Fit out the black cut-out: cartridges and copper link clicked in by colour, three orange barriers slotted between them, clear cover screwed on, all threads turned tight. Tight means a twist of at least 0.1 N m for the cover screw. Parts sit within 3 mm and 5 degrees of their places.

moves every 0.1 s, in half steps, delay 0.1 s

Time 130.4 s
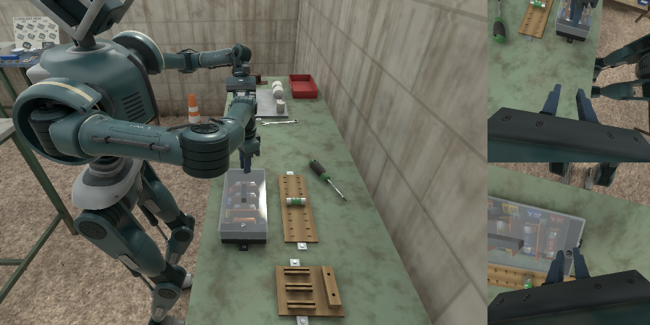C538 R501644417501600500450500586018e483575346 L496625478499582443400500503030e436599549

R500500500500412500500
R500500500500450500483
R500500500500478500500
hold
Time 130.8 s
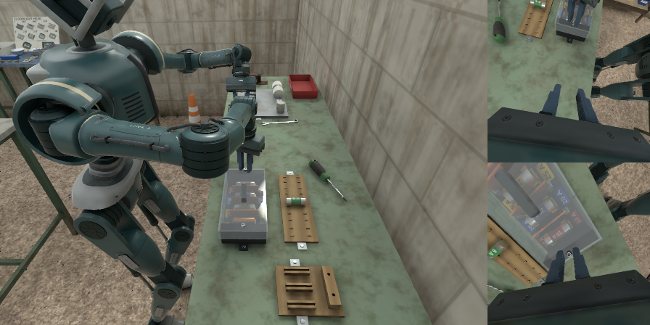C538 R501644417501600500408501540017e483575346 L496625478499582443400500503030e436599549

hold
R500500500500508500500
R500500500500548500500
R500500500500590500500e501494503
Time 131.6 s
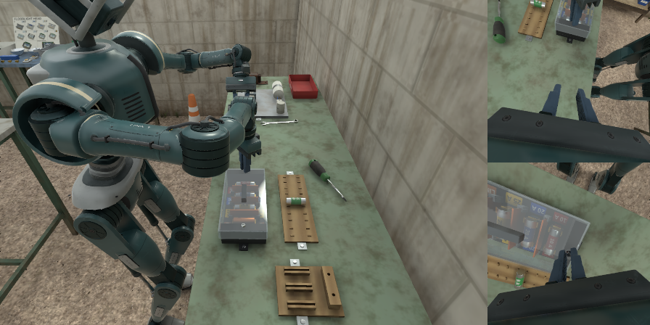C538 R501644417501600500456500590009e483575346 L496625478499582443400500503030e436599549

R501500498500618500500
R501500498500618500500
R501500498498618499500
R501500498498618499500
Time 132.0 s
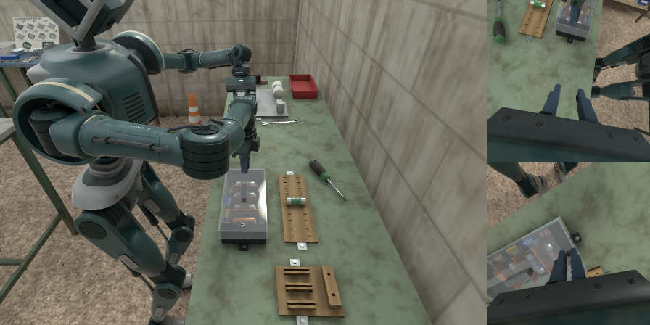C538 R501644417501600500537500593009e483576346 L496625478499582443400500503030e436599549

R501500498500618500500e500500500
R501500498500618500500
R501500498498618499500
R501500498498618499500
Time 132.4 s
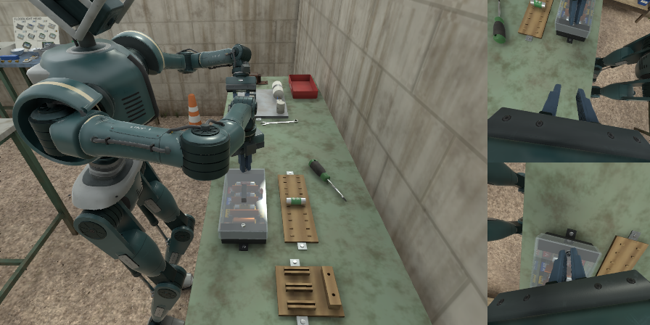C538 R501644417501600500594499534009e483576346 L496625478499582443400500503030e436599549

R501500498498618499500
R501500498500618500500
R501500498500620500500e500498500
R499500497498618499500
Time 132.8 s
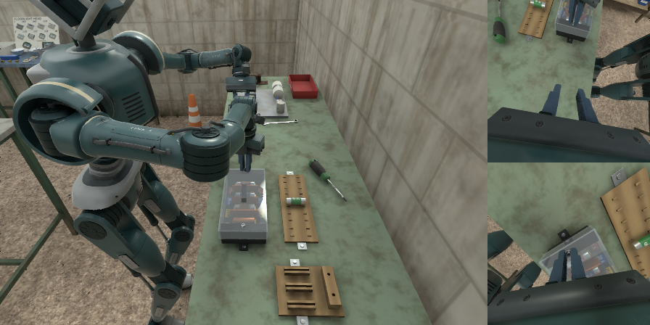C538 R501644417501600500588499453009e483578346 L496625478499582443400500503030e436599549

R499500497498618499500
R499500497500618500500
R499500497500618500500
R498500499498618499500
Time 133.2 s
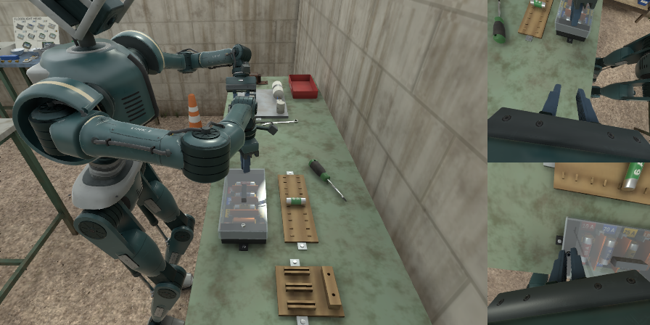C538 R501644417501600500524500403009e483578345 L496625478499582443400500503030e436599549

R498500499498618499500
R498500499500618500500
R500500500500616500500e500500500
R500500500500618500500
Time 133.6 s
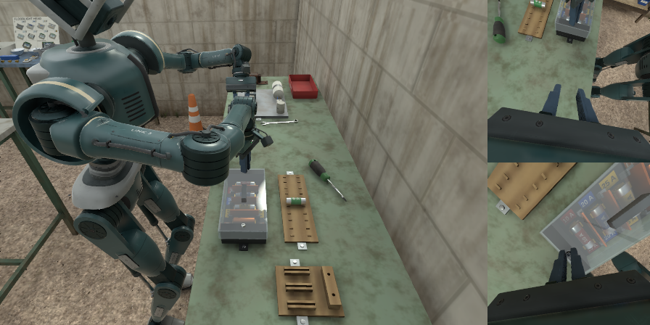C538 R501644417501600500443500418009e482579345 L496625478499582443400500503030e436599549

R500502500500620500500
R500500500500610500500
R500500500500572500500
hold
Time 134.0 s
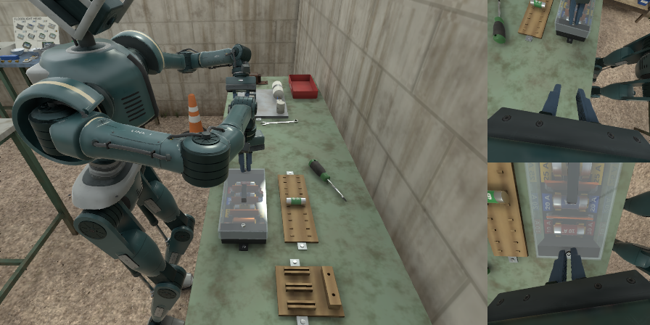C538 R501644417501600499401501485009e482580345 L496625478499582443400500503030e436599549

hold
hold
R500500500500500500510
R500500500500500500508
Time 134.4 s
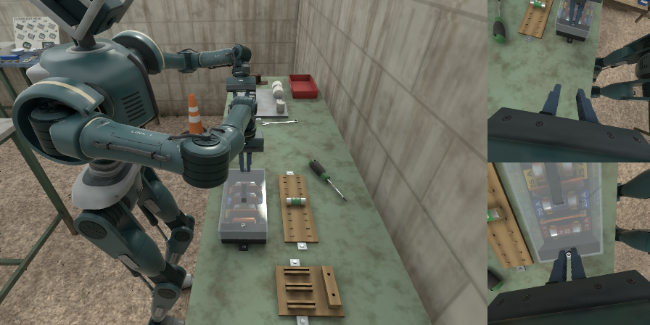C538 R501644417501600500400501498009e482580345 L496625478499582443400500503030e436599549

hold
hold
R500500500500474500500
R500500500500426500500
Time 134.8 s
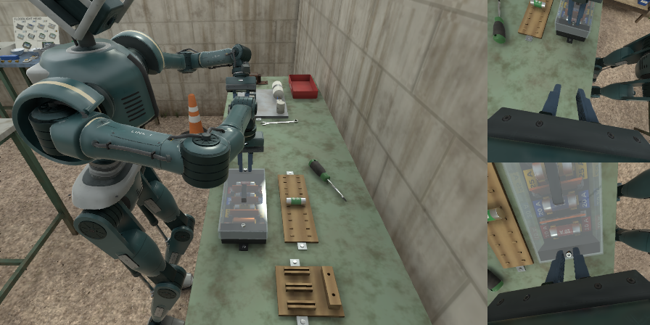C538 R501644417501600499400501497017e482580345 L496625478499582443400500503030e436599549

R500500500500390500500
R500500500500378500500
R500500500499374502500e502488505
R500500500499374502500
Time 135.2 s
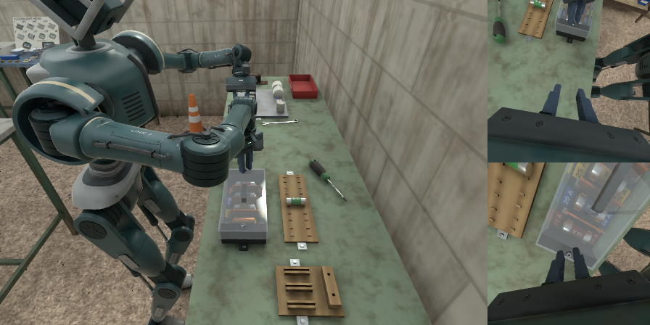C538 R501644417501600500430500429017e482580345 L496625478499582443400500503030e436599549

R500500500500374500500
R500500500502376501500
R500500500500376500500
R500500500500376500500
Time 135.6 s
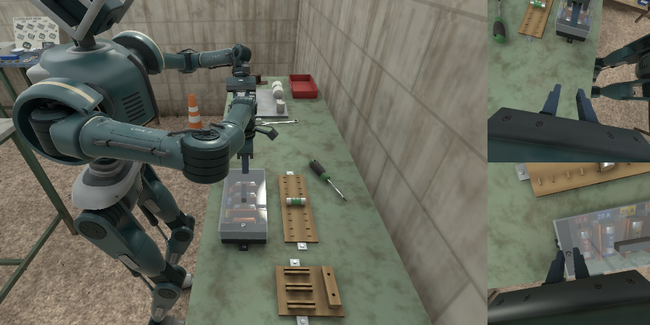C538 R501644417500600499511499401017e483578346 L496625478499582443400500503030e436599549

R500500500500376500500
R500500500500374500500
R500500500500374500500
R500500500500374500500
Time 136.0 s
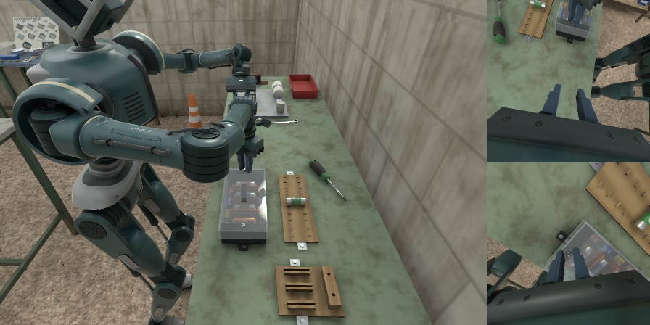C538 R501644417501600499584499446017e483578346 L496625478499582443400500503030e436599549

R500500500499376502500e501490503
R500500500499374502500
R500500500500374500500
R500502500500374500500
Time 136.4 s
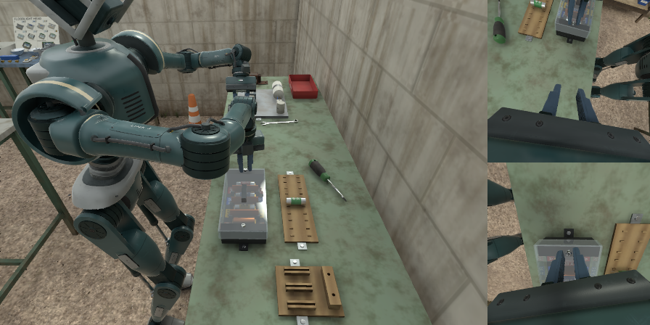C538 R501644417501600499595499532017e483576346 L496625478499582443400500503030e436599549

R501500498500376500500
R500500500500376500500
R500500500500376500500
R500500500499374502500
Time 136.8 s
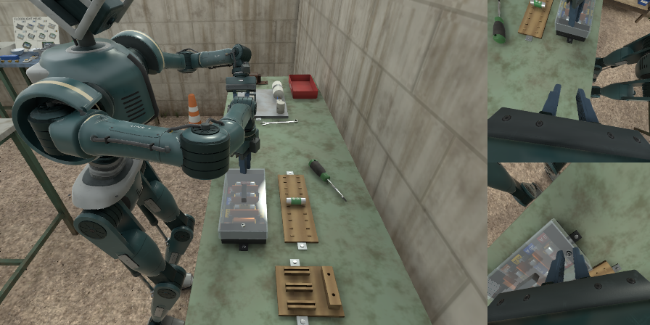C538 R501644417501600500536500593017e483576346 L496625478499582443400500503030e436599549

R500500500499374502500
R500500500500374500500
R500500500500374500500
R500500500500376500500
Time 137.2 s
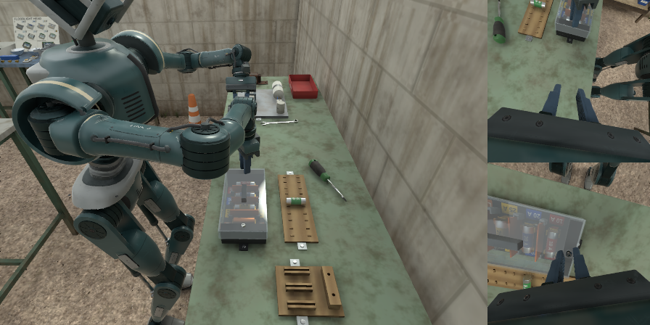C538 R501644417501600500450500586017e483576346 L496625478499582443400500503030e436599549

R500500500500396500500
R500500500500432500500
R500500500500466500483
R500500500500486500500
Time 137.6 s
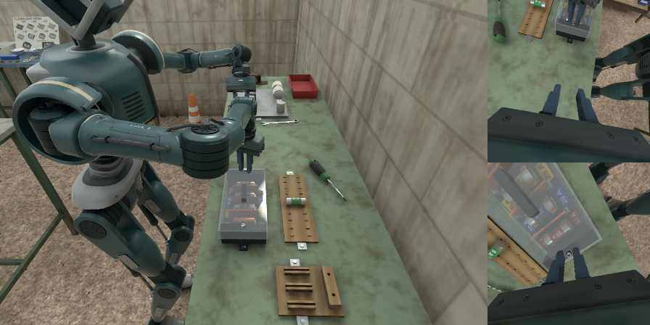C538 R501644417501600500408501540016e483576346 L496625478499582443400500503030e436599549

hold
hold
R500500500500526500500e501492503
R500500500500570500500
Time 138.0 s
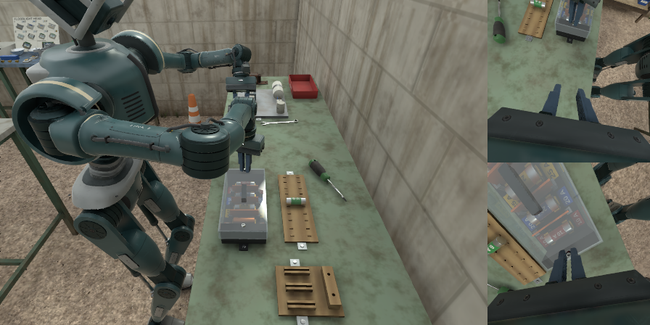C538 R501644417501600500407501538009e483576346 L496625478499582443400500503030e436599549

R500500500500604500500
R500500500500616500500
R500500500500618500500
R500500500500618500500
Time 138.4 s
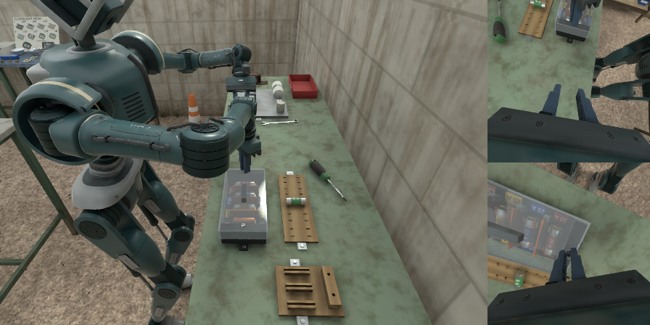C538 R500644417501600500455500589009e483575346 L496625478499582443400500503030e436599549

R501500498500618500500
R501500498500618500500
R501500498500618500500e500498500
R501500498500618500500
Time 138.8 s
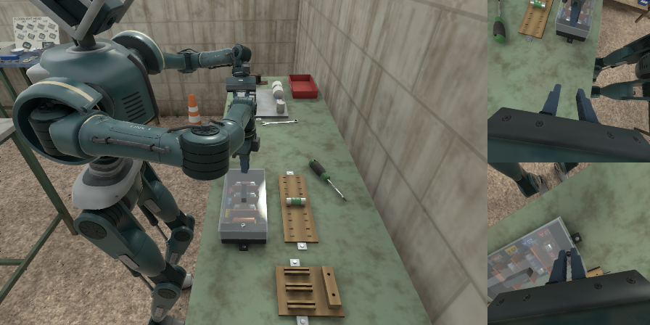C538 R500644417501600500537500593009e483576346 L496625478499582443400500503030e436599549

R501500498500618500500
R501500498498618499500
R501500498498618499500
R501500498500618500500
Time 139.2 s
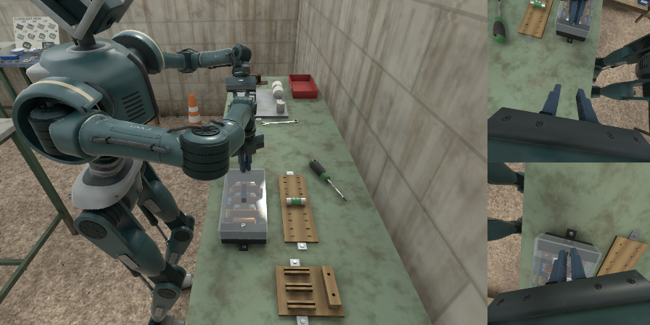C538 R501644417501600499594499535010e483577346 L496625478499582443400500503030e436599549

R501500498500620500500e500498500
R501500498500618500500
R501500498498618499500
R499500497500618500500
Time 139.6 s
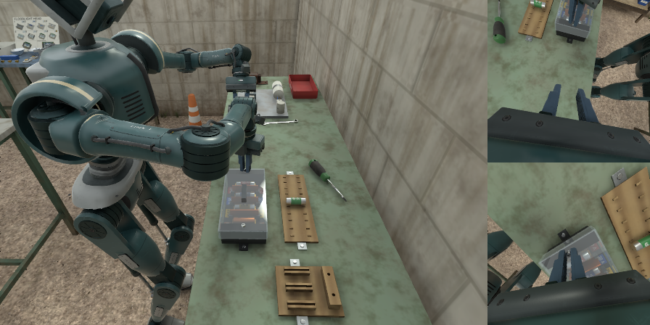C538 R501645417501600500589499454009e483577346 L496625478499582443400500503030e436598549

R499500497500620500500
R499500497500618500500
R499500497498618499500
R498500499498620499500e501500503
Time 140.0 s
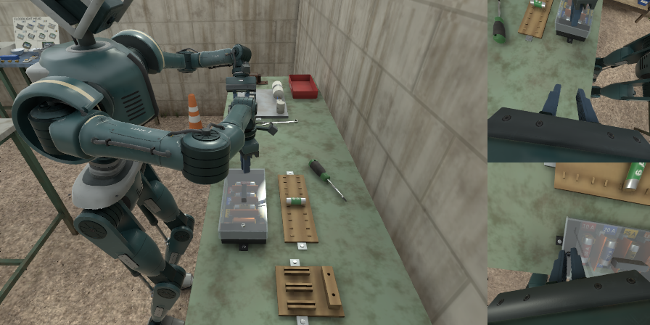C538 R501645417501600500524500403009e482578345 L496625478499582443400500503030e436598549

R498500499500618500500
R498500499500618500500
R498500499500618500500
R498500499500616500500
